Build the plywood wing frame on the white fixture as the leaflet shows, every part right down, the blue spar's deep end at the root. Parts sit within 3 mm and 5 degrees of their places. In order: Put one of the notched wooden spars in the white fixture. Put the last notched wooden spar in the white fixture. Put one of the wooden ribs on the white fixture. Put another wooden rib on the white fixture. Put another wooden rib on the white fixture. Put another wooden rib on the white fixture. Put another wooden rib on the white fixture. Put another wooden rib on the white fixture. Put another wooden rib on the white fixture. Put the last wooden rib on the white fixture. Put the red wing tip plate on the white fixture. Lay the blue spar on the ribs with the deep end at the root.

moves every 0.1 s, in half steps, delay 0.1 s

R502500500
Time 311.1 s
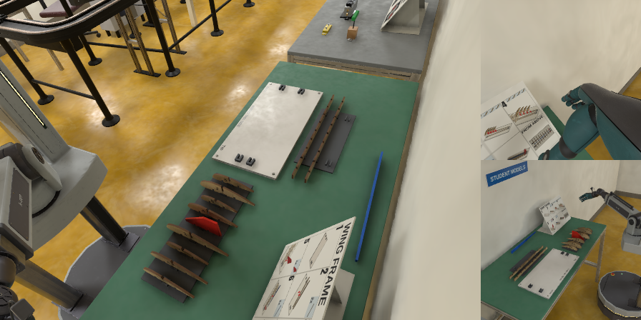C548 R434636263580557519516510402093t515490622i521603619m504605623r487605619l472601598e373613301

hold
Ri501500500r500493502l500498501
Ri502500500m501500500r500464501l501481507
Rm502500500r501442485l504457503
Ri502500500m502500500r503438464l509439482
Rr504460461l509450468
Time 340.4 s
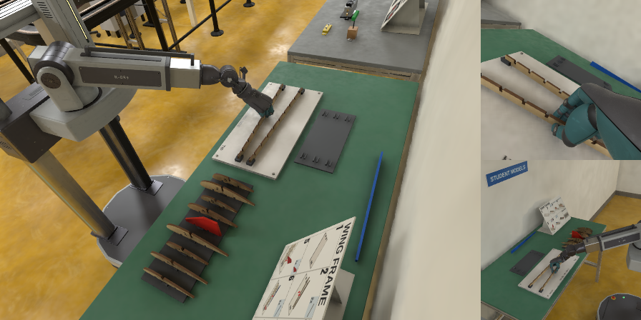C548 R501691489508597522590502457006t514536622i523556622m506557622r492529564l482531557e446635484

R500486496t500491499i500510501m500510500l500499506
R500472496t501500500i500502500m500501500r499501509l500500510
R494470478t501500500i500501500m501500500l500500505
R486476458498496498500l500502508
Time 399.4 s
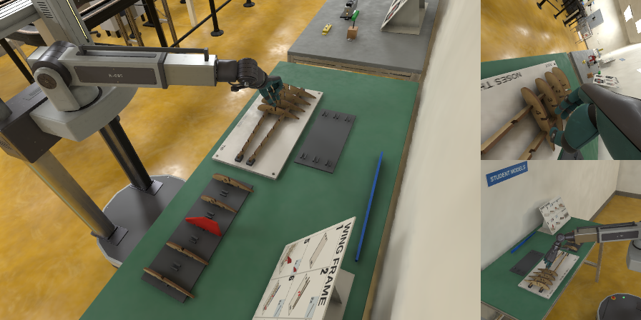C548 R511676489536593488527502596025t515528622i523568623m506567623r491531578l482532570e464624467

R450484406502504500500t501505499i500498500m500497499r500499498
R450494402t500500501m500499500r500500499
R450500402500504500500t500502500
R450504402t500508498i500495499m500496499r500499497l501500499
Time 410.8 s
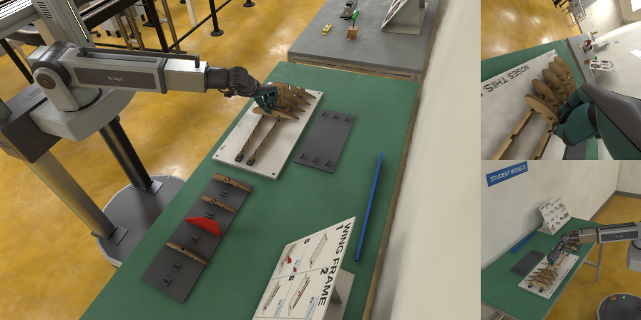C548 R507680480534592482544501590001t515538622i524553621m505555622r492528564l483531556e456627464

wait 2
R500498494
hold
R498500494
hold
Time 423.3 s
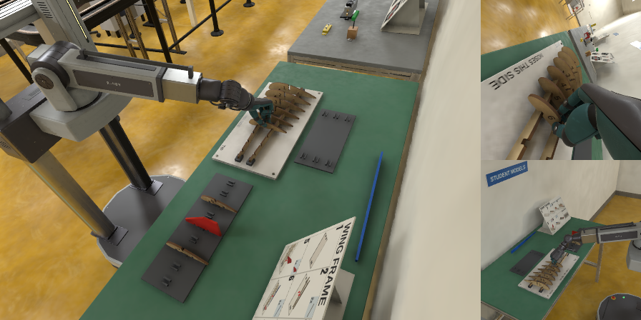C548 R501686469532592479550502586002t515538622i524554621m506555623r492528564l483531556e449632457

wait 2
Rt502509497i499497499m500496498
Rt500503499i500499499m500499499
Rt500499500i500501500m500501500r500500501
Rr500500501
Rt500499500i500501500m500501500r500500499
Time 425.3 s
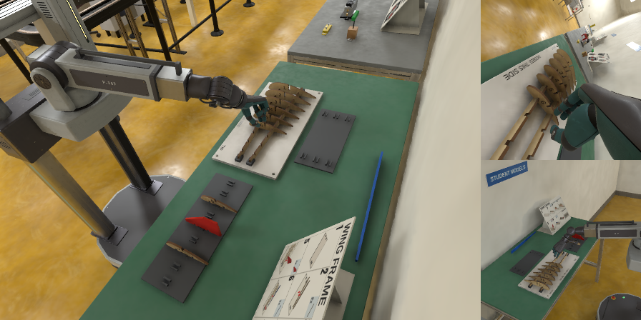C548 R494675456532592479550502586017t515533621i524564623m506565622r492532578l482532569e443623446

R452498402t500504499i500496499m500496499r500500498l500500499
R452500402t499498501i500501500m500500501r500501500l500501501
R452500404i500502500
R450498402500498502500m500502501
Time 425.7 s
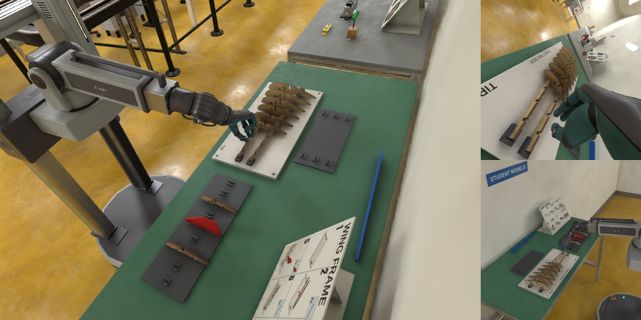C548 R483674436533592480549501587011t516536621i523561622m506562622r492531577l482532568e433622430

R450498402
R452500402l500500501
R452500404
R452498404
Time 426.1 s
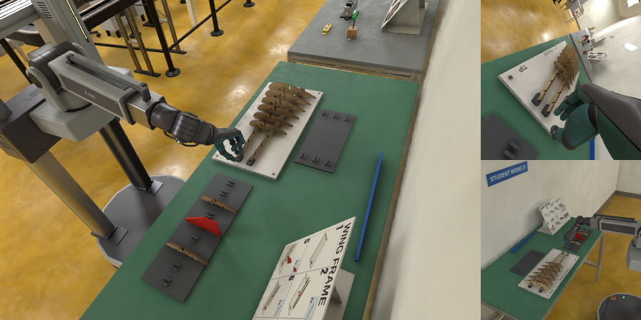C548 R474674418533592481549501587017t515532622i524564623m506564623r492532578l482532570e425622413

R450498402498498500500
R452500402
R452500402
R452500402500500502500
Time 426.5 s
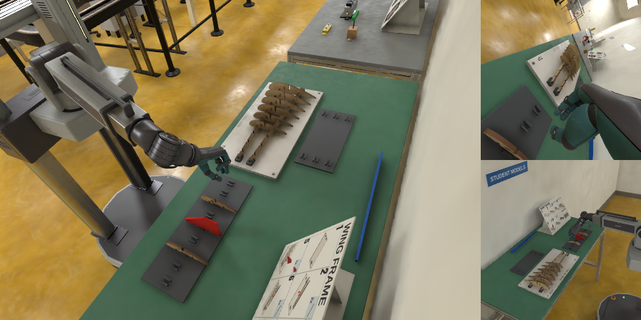C548 R462673395534592481548501588017t515532622i524564623m506564623r492532578l482532570e416622396

R452498404
R452498404
R450500402
R452502404500498502500
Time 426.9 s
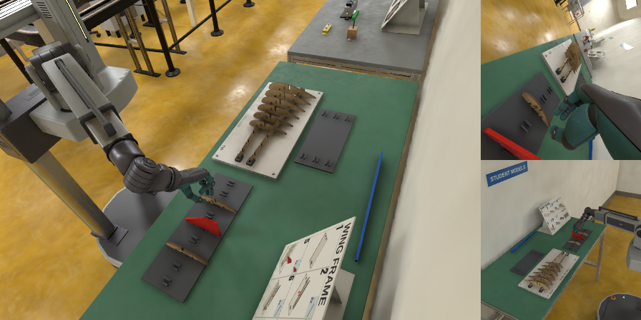C548 R451672374534592481548500588017t515532622i524564623m506564623r492532578l482532570e408621377

R452504404
R454512406
R456524410500500500500
R468534432
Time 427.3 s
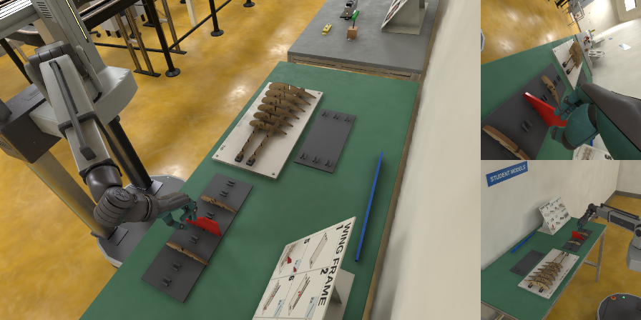C548 R440674354534592482547500588017t515532622i524564623m506564623r492532578l482532570e401622359

R482540460
R494530486
R498514496
hold
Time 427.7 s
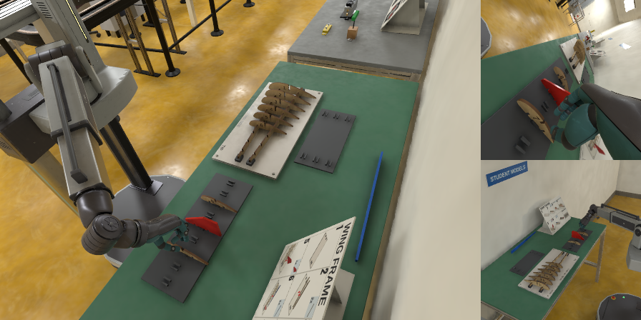C548 R435681344535592482546499589017t515532622i524564623m506564623r492532578l482532570e397629349

hold
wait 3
R502502502
hold
hold
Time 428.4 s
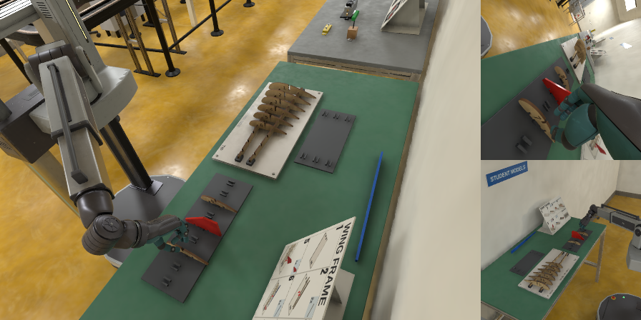C548 R435681344534592482547500589017t515532622i524564623m506564623r492532578l482532570e397629349

R502502500
R502512500
R502524500
R502532500498500500500
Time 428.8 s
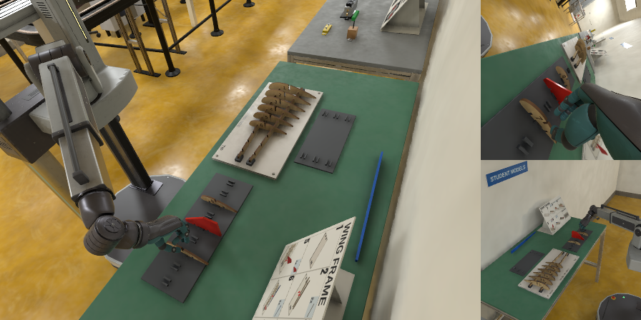C548 R435683345534592482547500588017t515532622i524564623m506564623r492532578l482532570e397630350

R502534500
R502530500
R500522500
R500510500
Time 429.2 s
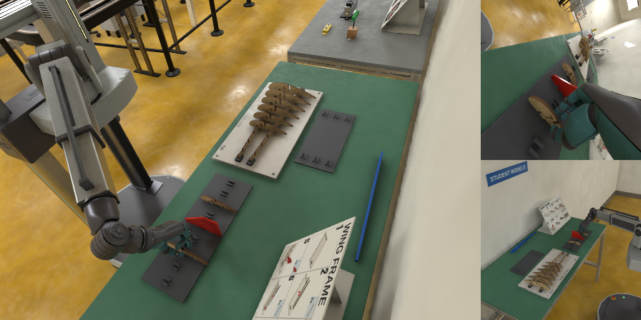C548 R435690345535592481547501589017t515532622i524564623m506564623r492532578l482532570e397636350

hold
Rt500503500m500498500
Rt500506500i500497500m500495500
Rm500495500
Rt500505500i500496500m500495500
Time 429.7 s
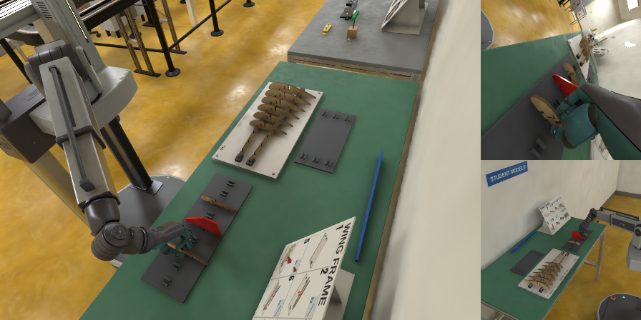C548 R435690345534592481547501588016t515533622i524564623m506563623r492532578l482532570e397637350

Rt500505500i500496500m500495500
Rt500505500i500496499m500495500
Rt500500499i500495499
Rm500500499
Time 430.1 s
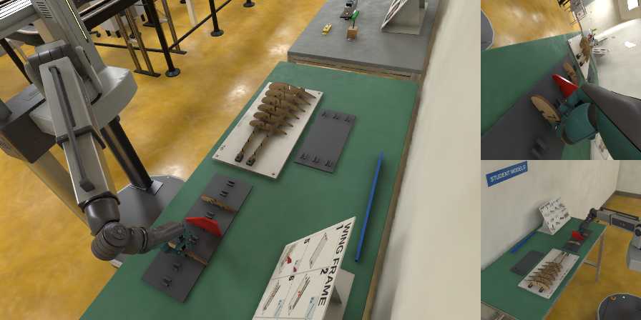C548 R435690345534592481547501588004t515538623i524558622m506557624r492532578l482532570e397637350

Rt500500499
Rt501508498i500501500m500496499
Rt502516495i499498499m499491497r500499496l501499497
Rt503521491i498494498m499488495l502499496
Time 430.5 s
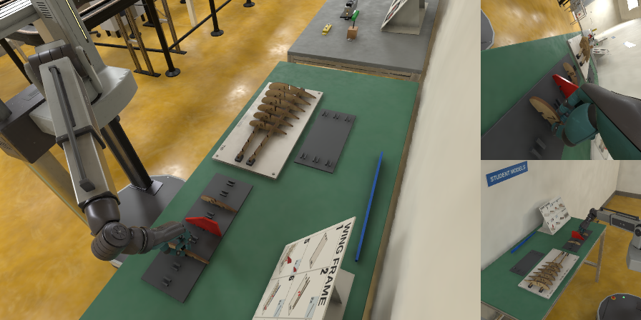C548 R435690345534592481547501588004t515537622i524556621m506557623r492532578l482532570e397637350

Rt502520491i498491497m499488494r500499496
R502500500500498500500t502518492i499492498r500499496l502500496
R502494500498492502500t501516493i499493498m499490495r500499496l502500496
R502482500496486502500t501515494i499494499r500499496
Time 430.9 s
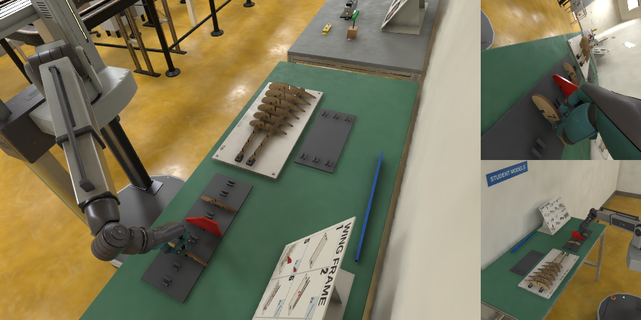C548 R435690345535592481546501589001t515540622i523556621m507555623r492531574l483531566e397637350

R502456500494486502500t501514494m499491496r500499496l501499496
R502430502496488504500i499495499r500499496l500499496
R508412512498492502500t501513495i499496499r500499496
R518408528r500499496l500500498
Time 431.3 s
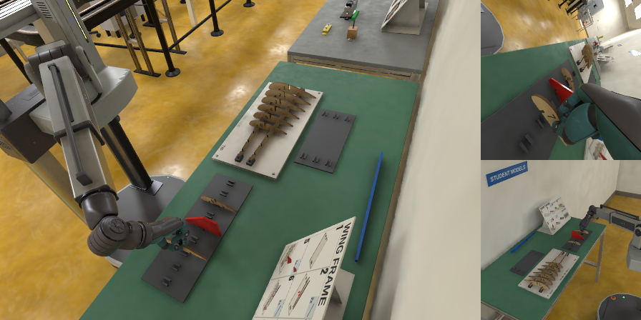C548 R435684345535592481538504592001t515540622i523556621m507555623r492530570l484531561e399628349

R532434558m498492496r500500496l500501498
R546464582
R554488596500500502500t501513495r500500496
R554502600
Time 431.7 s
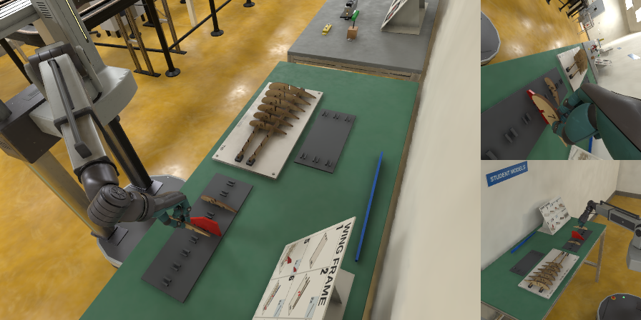C548 R441667356535592481536505593001t515539622i523556621m506555623r492529566l483531557e404616360

R554510600502500500500
R552512596t500512495l501500500
R552514598502500500500
R552512598
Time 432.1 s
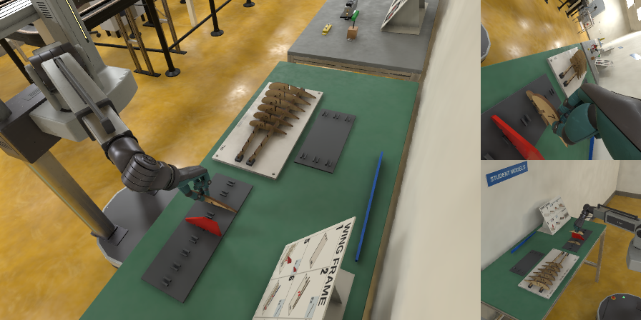C548 R452668377533592481536506593001t515539622i523556622m506555623r492529564l483531557e413617379

R554512598
R554512598
R552512596502500500500
R552512598
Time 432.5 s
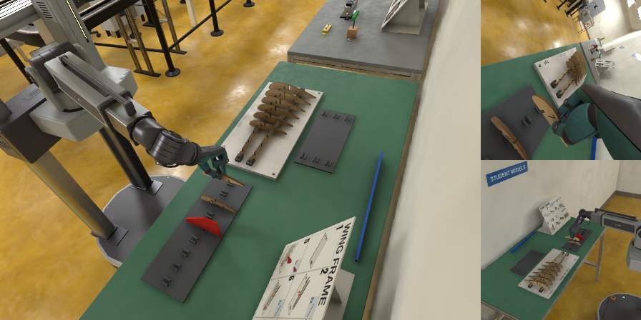C548 R462671396533593481536506593002t515539622i523556621m506555623r492529564l483531556e422618397

R554512598
R554512596
R552514596502500500500
R552514598
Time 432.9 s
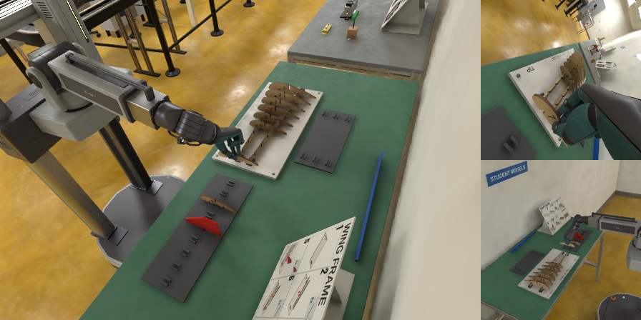C548 R474673418532593482536506593002t515539622i523556621m506555623r492529564l483531556e431620415

R554512598
R554512596
R552514594
R548516590502500500500
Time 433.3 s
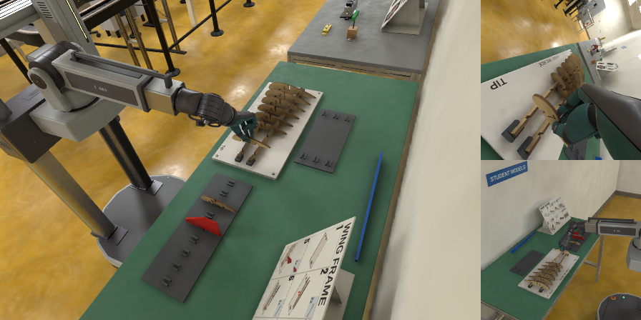C548 R486676442532593482536506593002t515539622i523556621m506555623r492529564l483531556e440623432

R540518572
R528516546
R514510520t499512495i500497499
hold
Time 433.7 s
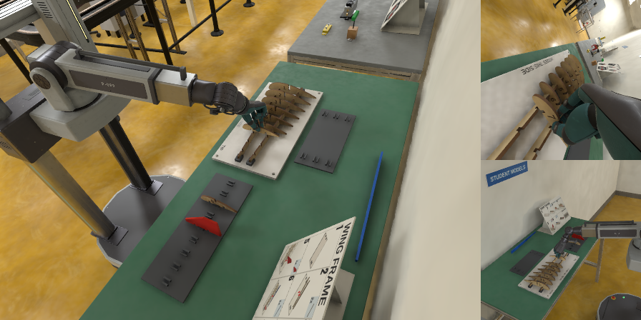C548 R494680457531593482537506593002t515539622i523556621m506555623r492529564l483531556e448625445

hold
hold
R500500498
hold
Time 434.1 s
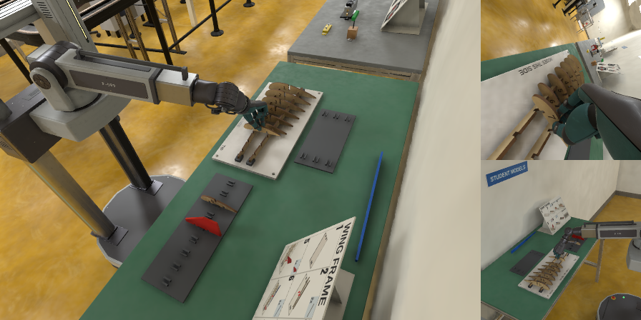C548 R495680458531593482536505593002t515539622i523556621m506555623r492529564l483531556e448626445

R500500496
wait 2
R500500498
hold
R500502498
R500508498502504500500
R500514498504508498500
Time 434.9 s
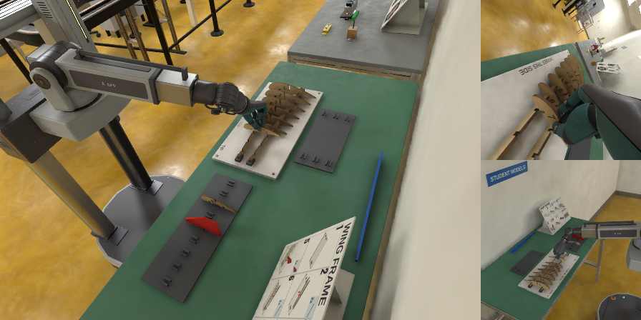C548 R495681458531593482536505593002t514539622i523556621m506555623r492529564l483531556e448626445

R500514498504508498500
R500514498
R500514498
R500514498
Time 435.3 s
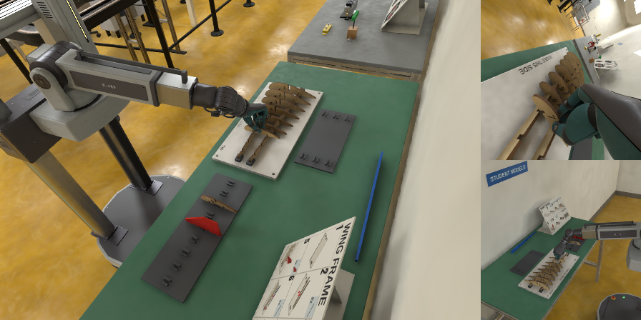C548 R495684458531593483541503591002t514539622i523556621m506555623r492529564l483531556e447629445

R500514498
R500512498
R500512498
R500514498
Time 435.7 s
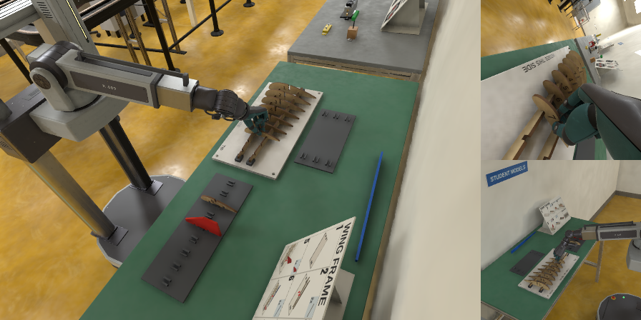C548 R495686458531593483541503591002t514539622i523556621m506555623r492529564l483531556e447632445

R500508498
Rt500511496m500492496
hold
R502502498
Rt500509497m499494497
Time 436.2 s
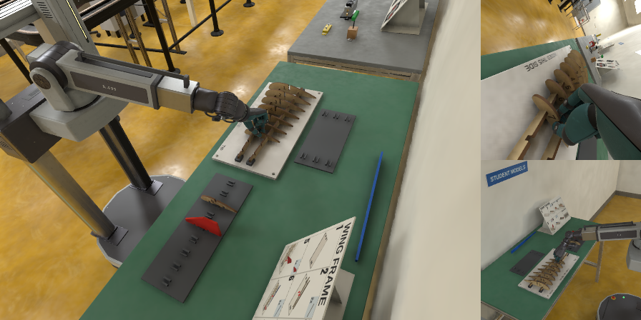C548 R495688458531593483541503591002t514539622i523556621m507554623r492529564l483531556e447633445

R500500498t500503499i500499500m500498499r500500499
Rt500499500i500501500m500501500r500500501
Rr499500500
Rt500499500i500501500m500501500r500500499
Ri500501501m500501500r500500499
Rt500497500i500503501m500503500
Rt500494499i500507501m500507500r500500503l500499503
R500498498t500492499i500510501m500510500r499499505l499500505
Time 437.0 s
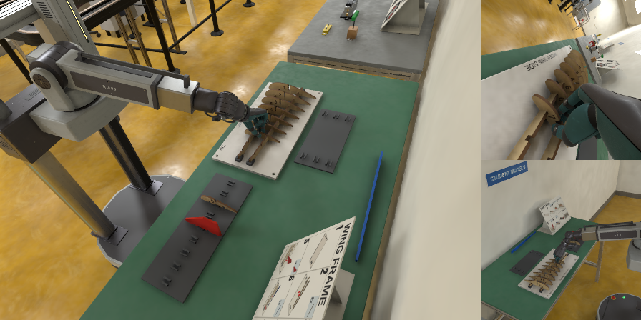C548 R495688458531593483541503591008t514535623i524559622m507558623r493529564l483531556e447633445

R500488498t500493500i500507501m500509500r499501508l499501510
R500474498i500504500l500501509
R500458494t501498500r500501504l500501503
R496448490t501503500i500497500m500498500r500502506l500501506
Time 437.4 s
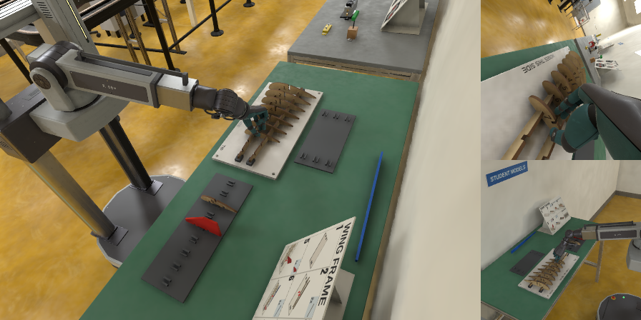C548 R495684458531593483541503591025t514528622i524567623m507567623r492529573l482531566e447631445

R482456462500502500500i500498500m500499500
R464472430t501508498i500496499m500497499r499501502l500501504
R454488410500502498500t500502500i500498500m500498500r499501501l500501502
R452498406500502498500t500503499i500497499r500500499
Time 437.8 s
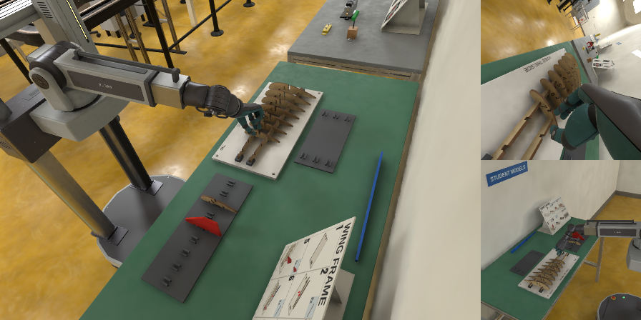C548 R489676448532593482541503591017t516533621i524564623m507566623r491531578l482532570e443623439

R452506406500502500500t499498501i500501500m500500501r500501500
R454508404500504500500i500501500m500499500
R454508406
R452508408500502500500
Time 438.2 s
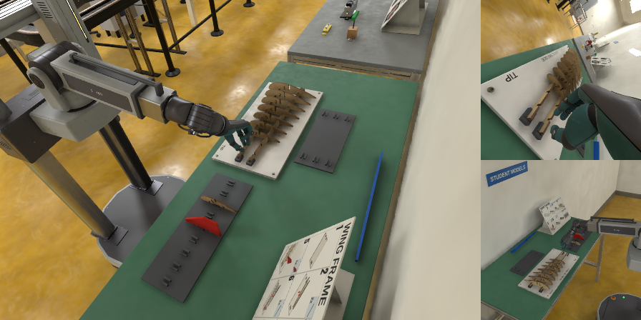C548 R479677428533593482543502590017t515532622i524564623m507564623r491532578l482532570e433624423

R452508406500502498500r500499500
R454506408i500499500
R454508406498504500500
R454508408r500500499
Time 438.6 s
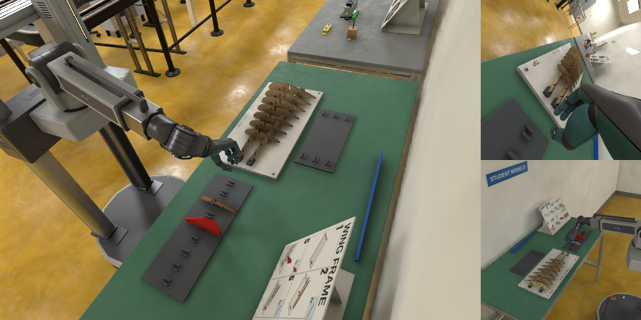C548 R469678409534592483544500590017t515532622i524564623m507564623r491531579l482532570e424625407

R454508408500504500500
R456510412
R466514430
R476516452
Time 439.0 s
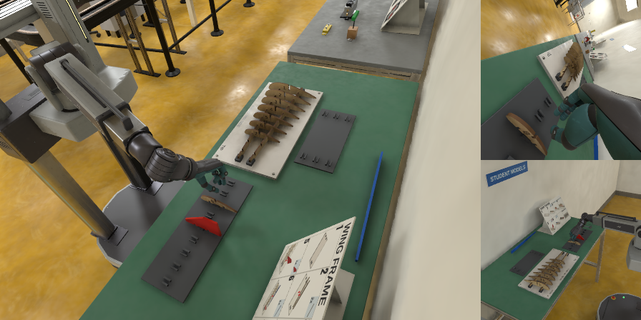C548 R459680390535592482546500589017t515532622i524563623m507564623r491531578l482532570e415627392

R488512474
hold
hold
hold
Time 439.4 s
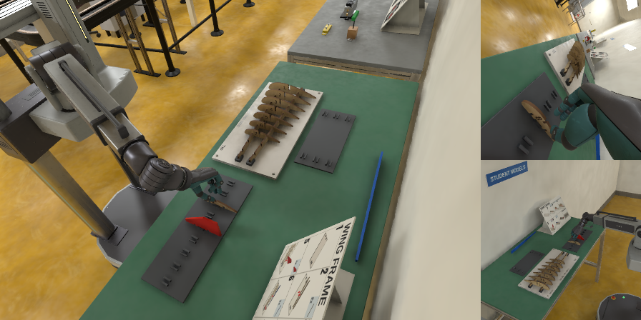C548 R456682385534592482546500589017t515532622i524563623m507564623r491531578l482532570e413629386

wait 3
R502500500
hold
hold
R502512500500500498500
R500524500
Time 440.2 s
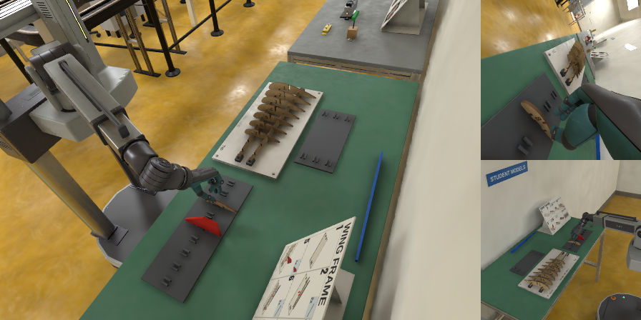C548 R456682385534592482546501589017t515532622i524563623m507564623r491531578l482532570e413629386

R500532498
R502534498
R502530498
R500520500
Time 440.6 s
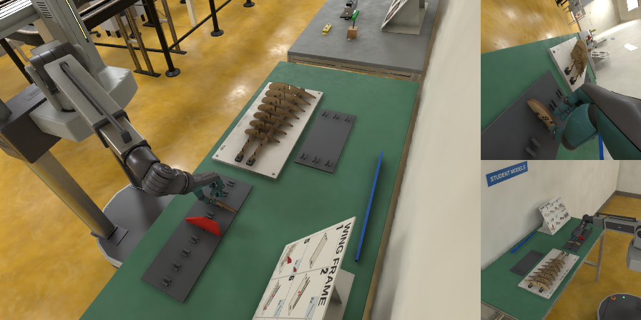C548 R456687385535592482546500589017t515532622i524563623m507564623r491531578l482532570e413634386

R500510500
hold
hold
Rt500504500i500498500m500497500
Rt500505500i500496499m500495500
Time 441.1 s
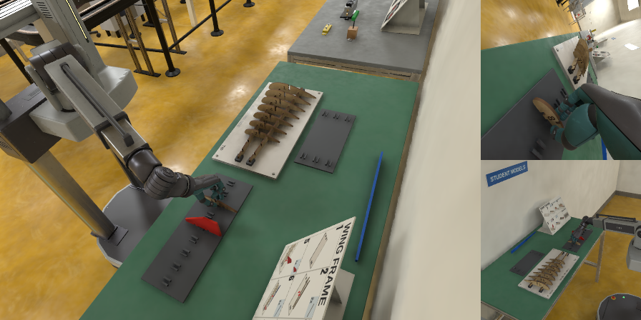C548 R456691385535592482546500589017t515532622i524563623m507564623r491531578l482532570e413636386

Rt500505500m500495500
Rt500505500m500495500
Rt500505500m500495500
Rt500505500i500501501m500495500
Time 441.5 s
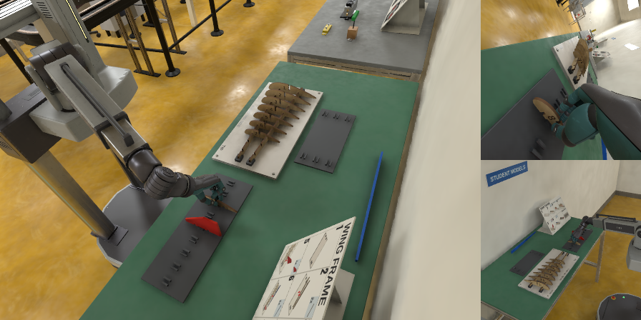C548 R456691385535592482546500589007t515537622i524559622m507558623r491531578l482532570e413636386

Rt500500499m500499500
Rm500500499
Rt500500499i500498499
Ri500496499
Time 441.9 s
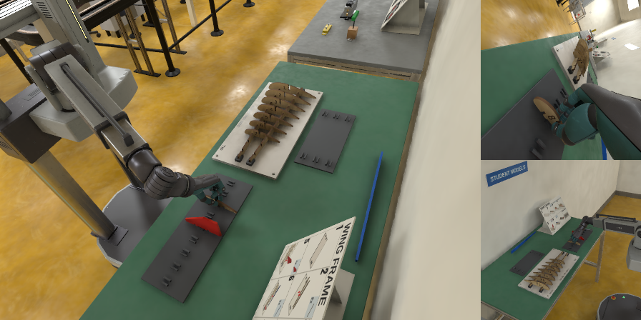C548 R456691385535592482546500589006t515537622i524560622m507557623r491531578l482532570e413636386

Ri500498499
Ri500501500
hold
Ri500502501
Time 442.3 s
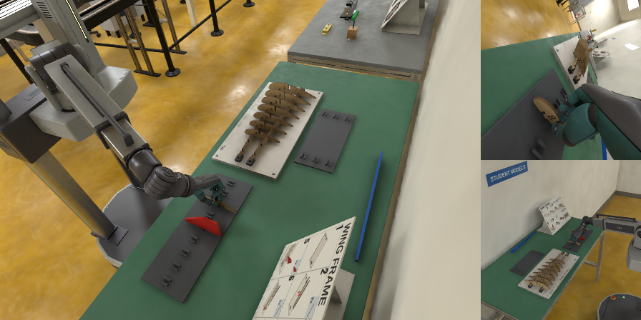C548 R456691385535592482546500589005t515537622i524557621m507557623r491531578l482532570e413636386

hold
hold
Ri500498500
Ri500496499
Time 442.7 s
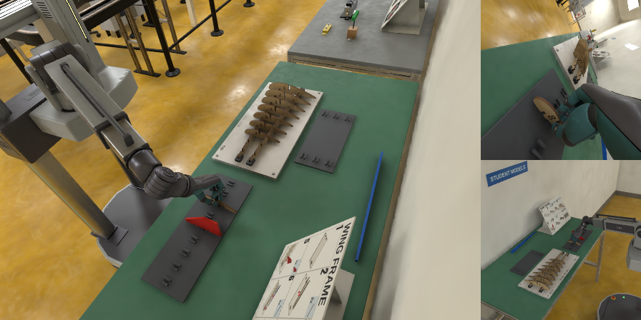C548 R456691385535592482546500589006t515537622i524560622m507557623r491531578l482532570e413636386

Ri500496499
Ri500496499
hold
Ri500499500
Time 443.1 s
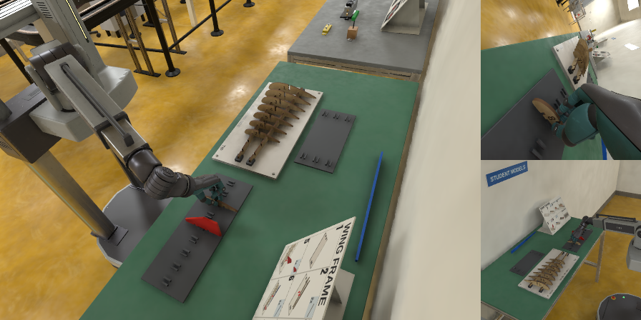C548 R456691385535592482546500589005t515537622i524556621m507557623r491531578l482532570e413636386

Rt501511496i499497499m499495498r500499498l501500499
Rt503522490i498492497m499490495r500499496l501499496
Rt505530484i497486495m498485492l502499496
Rt504528485r500499496l502499496
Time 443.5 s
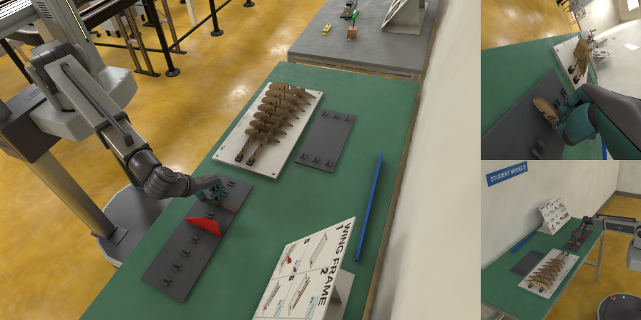C548 R456691385535592482546500589001t515540621i524556621m506556622r491531576l482532568e413636386

Rr500499496l502500496
Rr500499496l501499496
Rt504529484r500499496l501499496
R500494498t503524488i497490496m504490495r500499496l500499496
